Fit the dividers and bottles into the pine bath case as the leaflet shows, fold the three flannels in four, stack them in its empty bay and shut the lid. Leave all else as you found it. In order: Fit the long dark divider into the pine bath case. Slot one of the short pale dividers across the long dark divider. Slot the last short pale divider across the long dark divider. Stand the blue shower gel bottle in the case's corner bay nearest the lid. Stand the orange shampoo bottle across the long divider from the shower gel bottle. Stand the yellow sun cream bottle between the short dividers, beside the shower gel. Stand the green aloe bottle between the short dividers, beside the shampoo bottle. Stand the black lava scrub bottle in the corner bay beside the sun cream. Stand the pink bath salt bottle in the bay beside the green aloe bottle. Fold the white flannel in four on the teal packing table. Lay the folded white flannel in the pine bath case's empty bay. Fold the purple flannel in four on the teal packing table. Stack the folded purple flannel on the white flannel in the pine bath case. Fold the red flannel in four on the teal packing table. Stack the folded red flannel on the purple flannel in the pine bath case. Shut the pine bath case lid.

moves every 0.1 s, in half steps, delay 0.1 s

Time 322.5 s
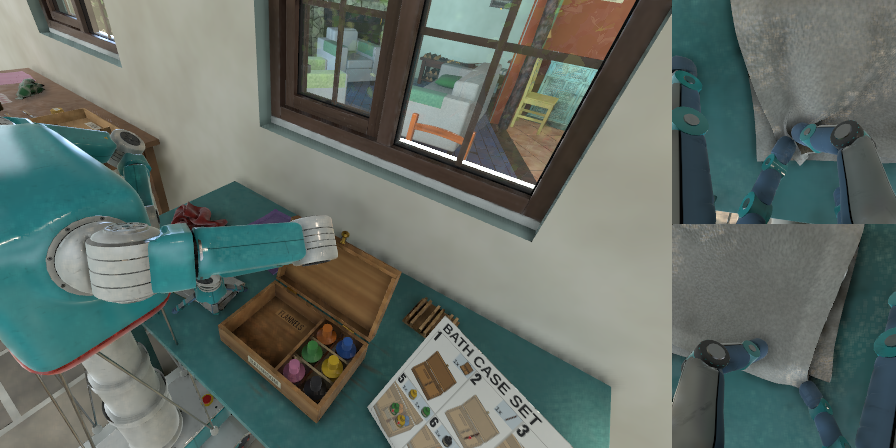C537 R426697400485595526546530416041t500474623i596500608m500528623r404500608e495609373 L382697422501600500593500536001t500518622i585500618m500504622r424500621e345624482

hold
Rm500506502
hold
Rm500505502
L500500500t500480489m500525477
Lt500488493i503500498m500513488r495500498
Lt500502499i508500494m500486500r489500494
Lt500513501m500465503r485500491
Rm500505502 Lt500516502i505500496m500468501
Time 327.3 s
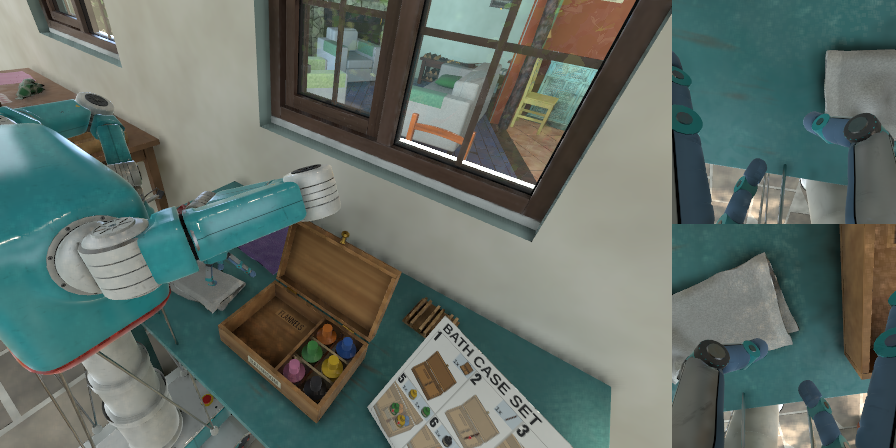C537 R433670402500600501496501400040t500474623i596500608m500527623r404500608e494583379 L368674439500600500594500534045t500529623i593500612m500471623r403500608e324603494

R525470477500514500500 L547496482501522502500t500491497i502500499m500514495r502500502e563494492
R533466473500518500500 L559496478500528500500t500497499i504500497m500504499r501500500
R537462470498522501500 L565496475500532500500t500491497i501500499m500511496r502500502
R536460468498522501500 L565496475500532500500t500504502i503500498m500493503r499500499
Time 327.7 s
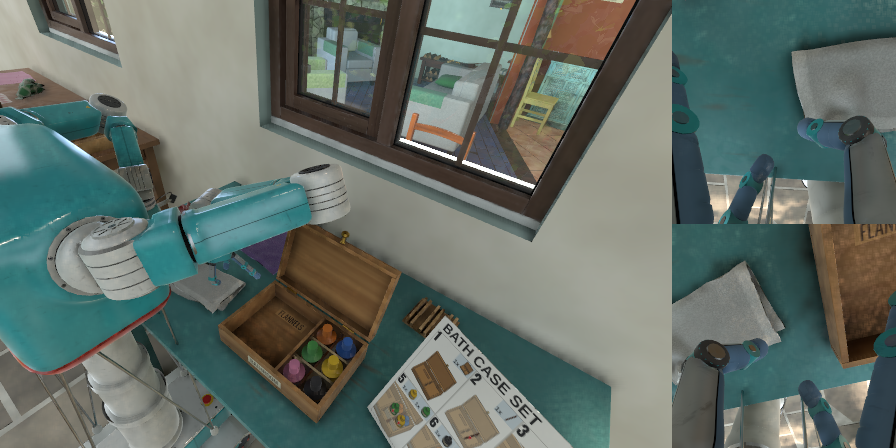C537 R439664398501600501486501401040t500474623i596500608m500527623r404500608e498579371 L378674436500600500598500519029t500523621i594500611m500480620r405500609e336602492

R527470476500516500500 L549496481502524499500i502500498r497500497
R516482485500510500500 L531498488500514497500r497500498
R506488488e481436502 L522498492500510500500
R507488489498504501500e447376527 L522498492500510500500
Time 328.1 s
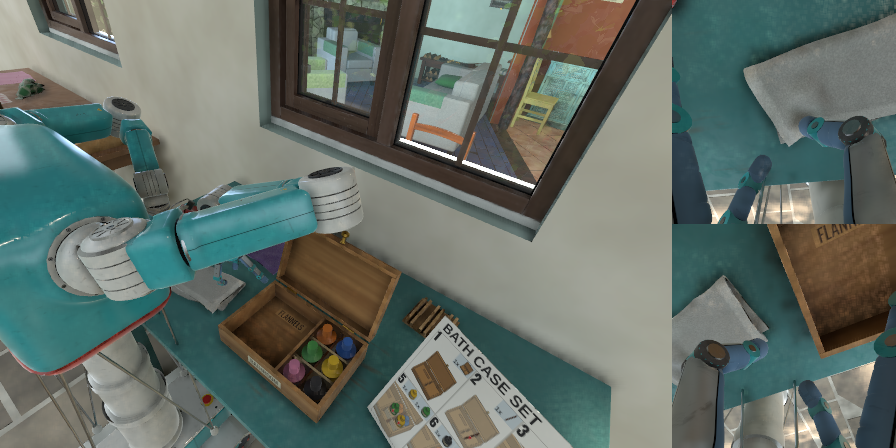C537 R445658393500600500473500404040t500474623i596500608m500527623r404500608e502574360 L389674432500600500600500501037t500526623i596500609m500475623r405500610e347602489

R504488489498504501500e410346551 L521496491500512500500
R511486486497508500500e375342558 L521498491500512500500
R526482484499512498500e357360549 L534500485500516500500
R524484491e402418526 L552504478500522500500
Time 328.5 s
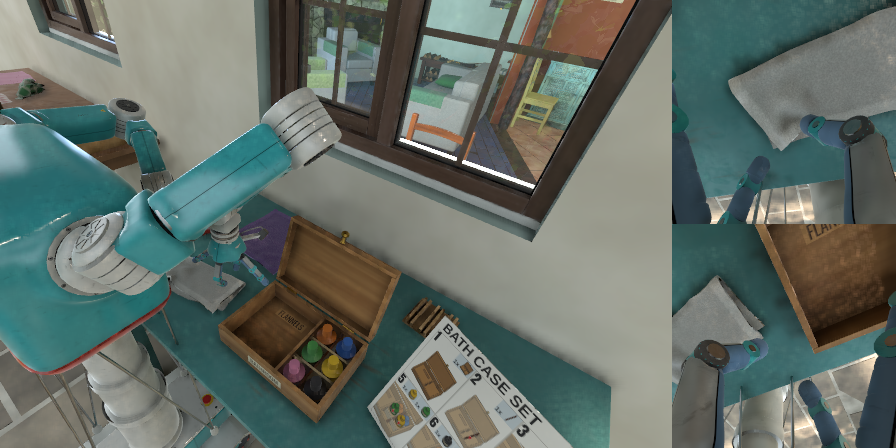C537 R447656390499600499470499405040t500474623i596500609m500527623r404500608e484544369 L394674430500600500600500493039t500526623i596500608m500474623r404500608e352602487

R512492496502504499500e464474509 L545502479500518500500
L522500489
hold
L496498501500500497500
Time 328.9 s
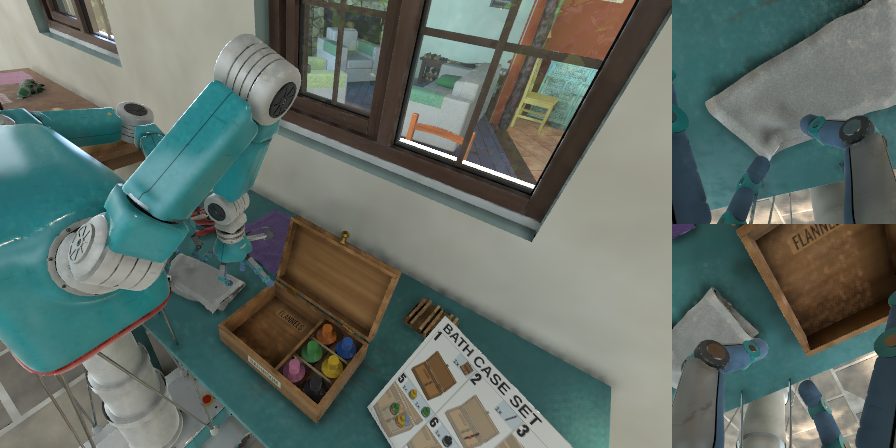C537 R450655389500600500466500406040t500474623i596500609m500527623r404500608e472534372 L402675427499600500598501482039t500526623i596500608m500474623r404500608e359602482

hold
hold
R503496500 L503500497
R508496501500502500500e512504490 L505500496500502500500
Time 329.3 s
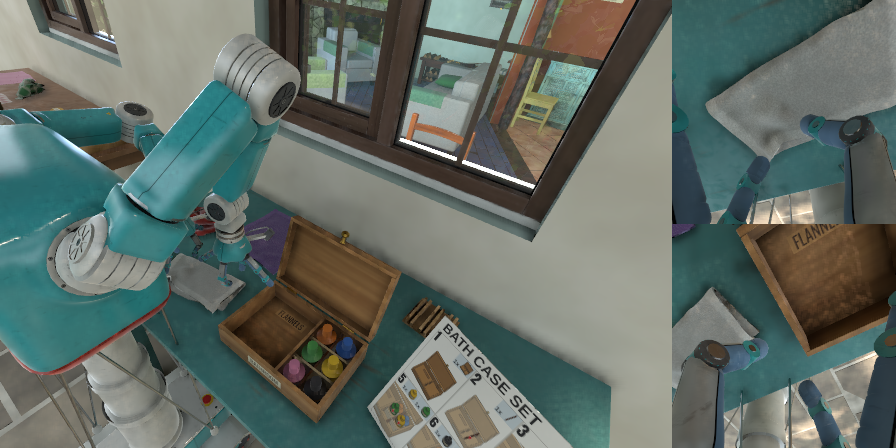C537 R450655389500600500466500406040t500474623i596500609m500527623r404500608e472534372 L402675427500600500598500481039t500526623i596500608m500474623r404500608e359602483

R517496502500506500500e526508479 L511502491500506500500
R525496503500508500500e536512471 L520506486500508500500
R534494503500510500500e541514462 L527510483500510500500
R541492503500510500500e543516455 L530510480500512500500
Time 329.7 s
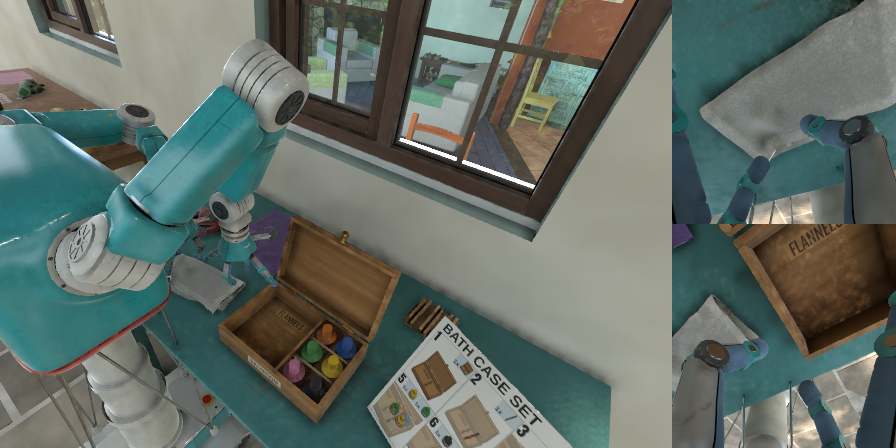C537 R454654390500600500462500407040t500474623i596500609m500527623r404500608e477535368 L404676426500600500598500478039t500526623i596500608m500474623r404500608e361603481

R548492502500512500500e542516450 L534512478500514500500
R552494501500514500500e539518450 L536514478500514500500
R551494500500514500500e536520450 L536514478500514500500
R550494498500512500500e534522449 L538514477500514500500
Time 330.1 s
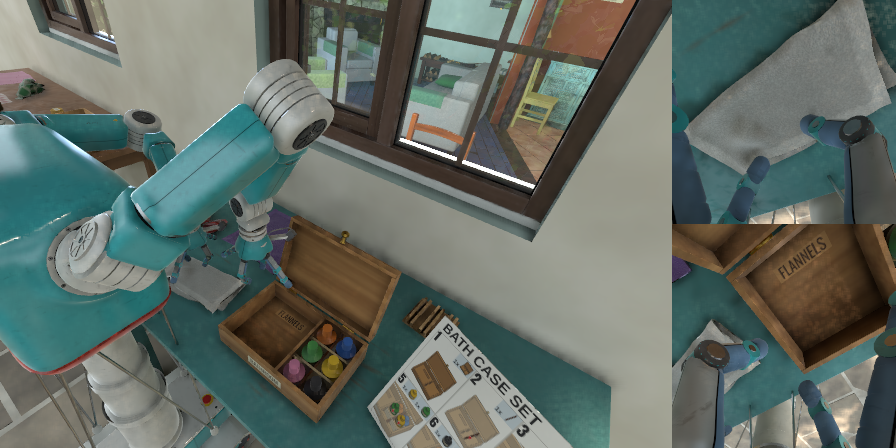C537 R463653390500600500454500411040t500474623i596500609m500527623r404500608e486539358 L412679421500600500595500469039t500526623i596500608m500474623r404500608e368605476

R549494491502510499500e529520448 L538516477500514500500
R547494485502508499500e527520444 L535516477500514500500
R545496479500508500500e524522441 L534518478500512500500
R545496476500508500500e522524438 L532522479500510500500
